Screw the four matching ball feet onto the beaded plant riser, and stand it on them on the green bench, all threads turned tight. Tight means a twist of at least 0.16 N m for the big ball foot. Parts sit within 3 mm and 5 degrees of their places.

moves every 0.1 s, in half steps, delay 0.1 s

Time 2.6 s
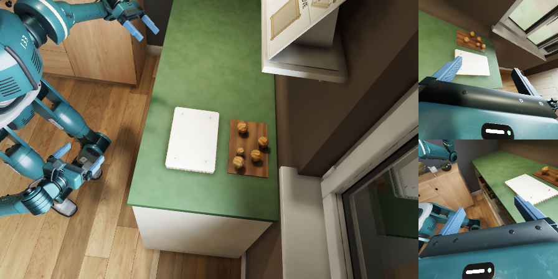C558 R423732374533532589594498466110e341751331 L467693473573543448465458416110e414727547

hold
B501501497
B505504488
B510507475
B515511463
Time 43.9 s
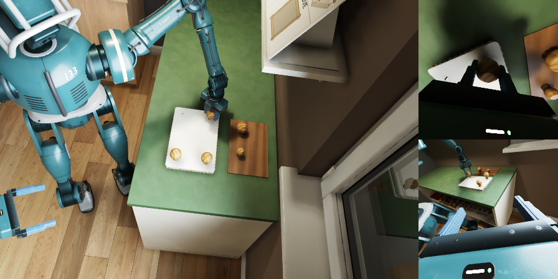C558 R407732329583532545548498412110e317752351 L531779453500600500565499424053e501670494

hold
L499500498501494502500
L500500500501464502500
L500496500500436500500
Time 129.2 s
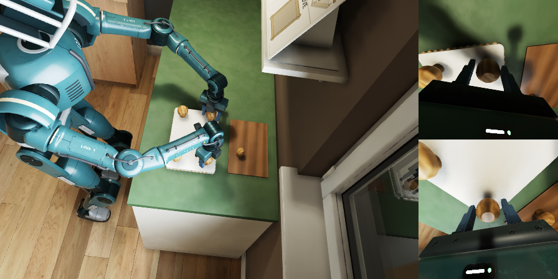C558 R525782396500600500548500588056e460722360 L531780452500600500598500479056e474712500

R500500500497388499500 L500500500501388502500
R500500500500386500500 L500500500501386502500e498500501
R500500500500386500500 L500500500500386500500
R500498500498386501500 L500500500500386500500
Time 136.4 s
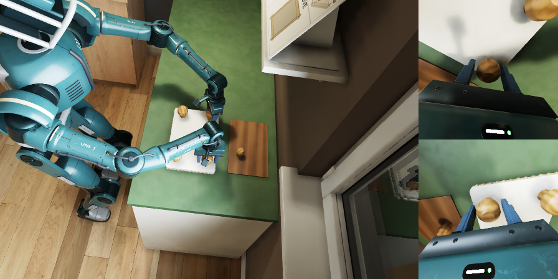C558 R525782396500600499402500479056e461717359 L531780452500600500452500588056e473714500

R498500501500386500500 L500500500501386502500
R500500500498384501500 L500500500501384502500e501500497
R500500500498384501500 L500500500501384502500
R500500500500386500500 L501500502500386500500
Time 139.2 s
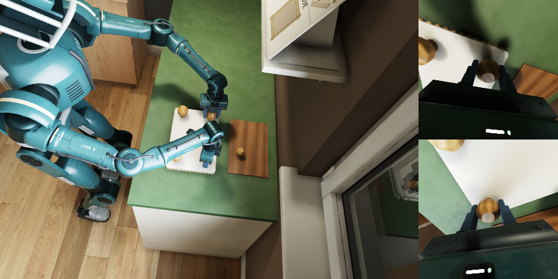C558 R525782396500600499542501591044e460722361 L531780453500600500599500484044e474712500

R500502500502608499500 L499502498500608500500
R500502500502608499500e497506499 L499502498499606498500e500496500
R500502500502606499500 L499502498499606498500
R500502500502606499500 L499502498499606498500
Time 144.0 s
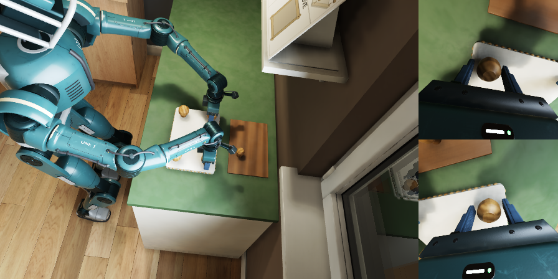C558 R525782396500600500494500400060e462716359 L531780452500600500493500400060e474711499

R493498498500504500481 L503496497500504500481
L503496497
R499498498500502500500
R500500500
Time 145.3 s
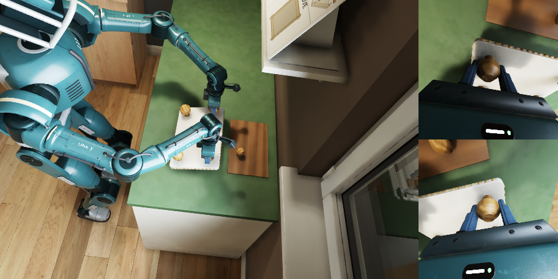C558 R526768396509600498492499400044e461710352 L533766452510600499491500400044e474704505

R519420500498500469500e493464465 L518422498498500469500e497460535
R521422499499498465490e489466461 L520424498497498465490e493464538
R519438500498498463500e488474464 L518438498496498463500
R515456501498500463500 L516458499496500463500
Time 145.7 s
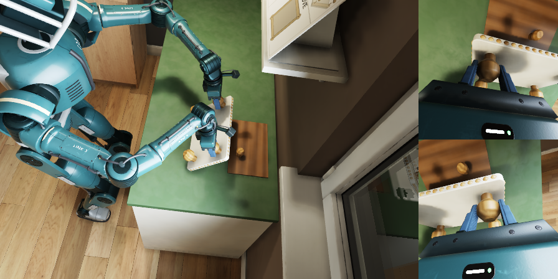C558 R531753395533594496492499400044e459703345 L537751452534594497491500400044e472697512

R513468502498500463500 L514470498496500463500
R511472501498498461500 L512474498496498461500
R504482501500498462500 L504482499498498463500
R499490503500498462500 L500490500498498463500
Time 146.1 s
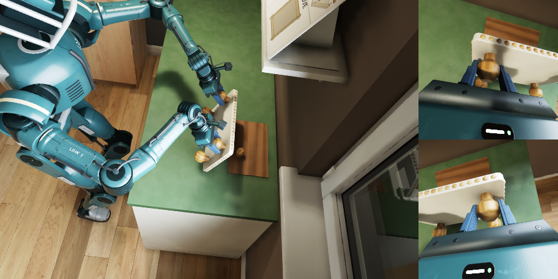C558 R533748395558581494492499400044e456703338 L540746451559581495491500400044e470696519

R496494501498498463500 L497496499496500463500
R494494502498500463500 L496498499496500463500
R484500503498500461500 L485502501496500463500
R473506502498498463500 L473506502496500463500
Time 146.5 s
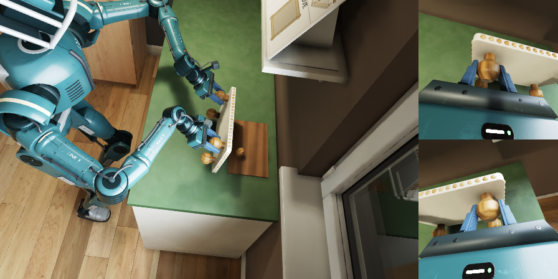C558 R532748395578562492491499400044e453708334 L539745451579562493491500400044e467700524

R459512505499498465500 L459512503497500465500
R451516503500498468500 L451516503498500467500
R439518505500498475500 L438518503498500473500
R430520506499500479500 L428518505498500482500e487528513
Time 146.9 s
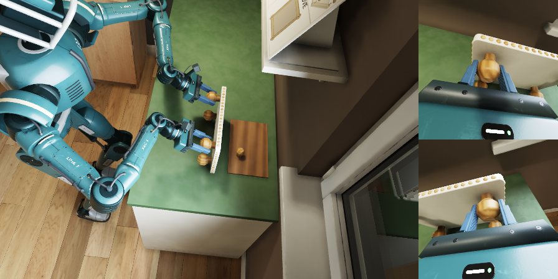C558 R522751396590543493492499400044e449715330 L528749452590542493492500400044e464708528

R426524505499500484500 L426522505498500486500e487526513
R426532505501500489500 L424530506499502490500e488528508
R426538505 L426536505
R430540504 L428536507501500502500
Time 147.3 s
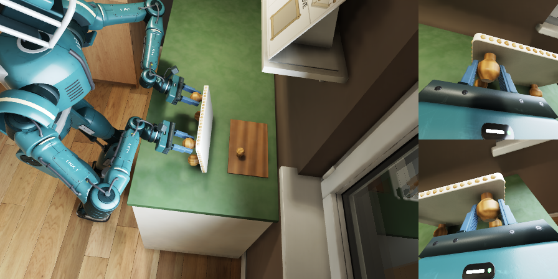C558 R506755398594533492492500400044e445722329 L513754454594534492491500400044e462714530

R432544503499500503500 L430540506
R434550503 L435546507
R446562503e487532506 L447558505
R456570502e490530508 L458566505
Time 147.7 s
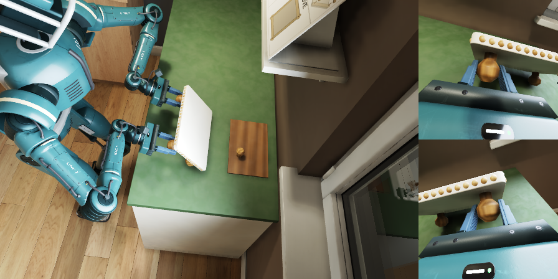C558 R492763399594532492492501400044e442729330 L498761455594533491491500400044e460721530

R468572500 L470566504
R475566500 L476560504
R479560499 L482556504
R485556499 L488552502
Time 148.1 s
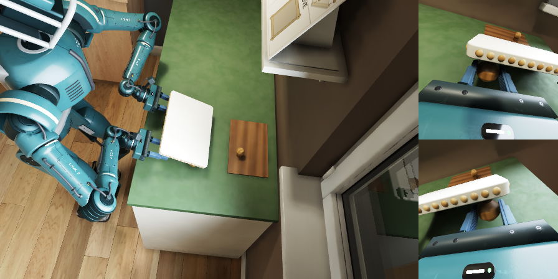C558 R486775399594533493492501400044e439735331 L492774455594534491491501400044e457729528

R489550499 L492544502498498501500
R491542499 L494538502e497516490
R493534498 L496528501
R497526497 L498520501
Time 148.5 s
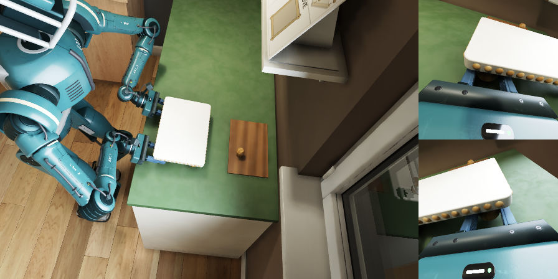C558 R484784400594533493492501400044e438739333 L491782455594534492491500400044e457732526

L499510503
L501502502
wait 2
R501508497497500503526 L501502502498500501526
hold
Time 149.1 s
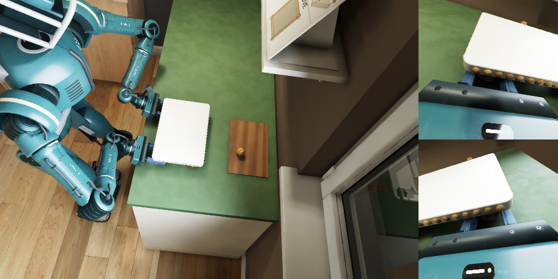C558 R484785400594533493492501400044e437740333 L491783455594534492491500400044e456733526

hold
hold
hold
hold
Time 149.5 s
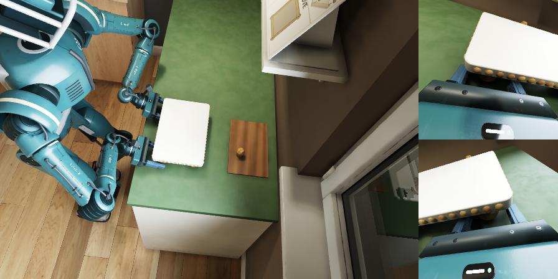C558 R484786399594534492492500400070e437740333 L491783456594534491491500400070e456733526

R488494502 L487496500
R465486503 L467488502
R444480502 L446480507
R430474498 L430472512e467526521
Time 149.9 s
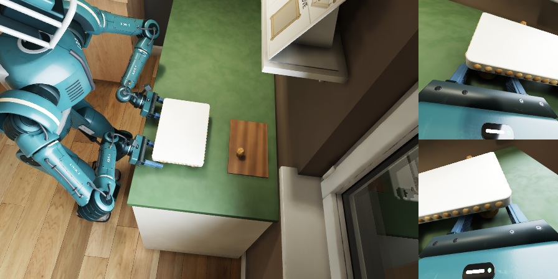C558 R479784400593535492492499400070e436741333 L486782456594534491491500400070e455734527

R438470476e465508471 L441468532e448522546
R459466444e455482439 L470466562500498500500e446486574
R480466420 L493466582
R489466413 L503466587
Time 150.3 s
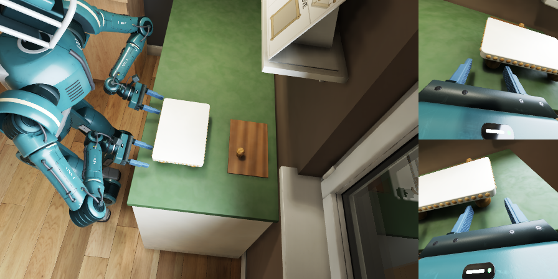C558 R468777392593535492492499400070e428737322 L476775465593535492491500400070e444732541

R489468413 L503468587
R488470420 L503470581
R490472425 L501472575
R492476437 L502476563
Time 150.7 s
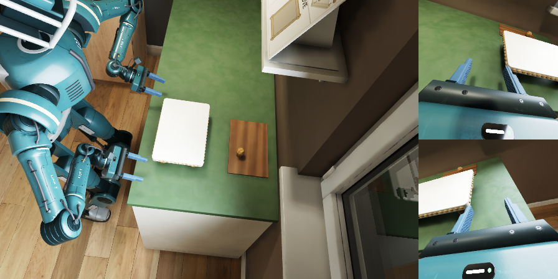C558 R466771374593535492492499400070e414723307 L477769483593535492491500400070e430716557

R495484458 L500486540
L502494518
hold
hold
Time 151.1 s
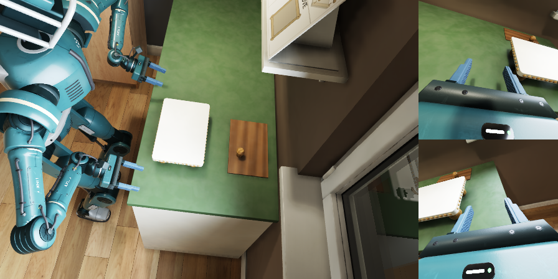C558 R465768367594535493492500400070e408718303 L477766490593535492491500400070e423711561

hold
hold
hold
hold
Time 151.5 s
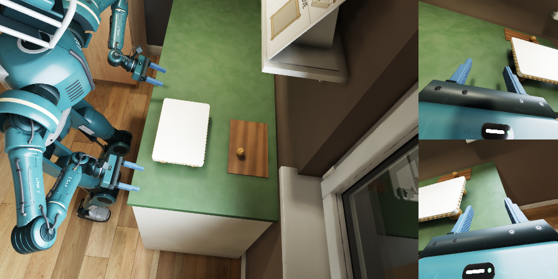C558 R465768367594535492492499400070e408718303 L477766490594534492491500400070e423712561

hold
hold
hold
hold
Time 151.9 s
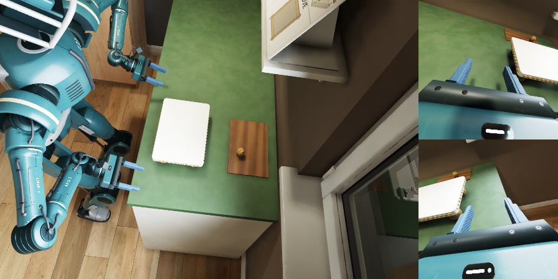C558 R465768367594535492492499400070e408718303 L477766490594535492491500400070e424712561

done
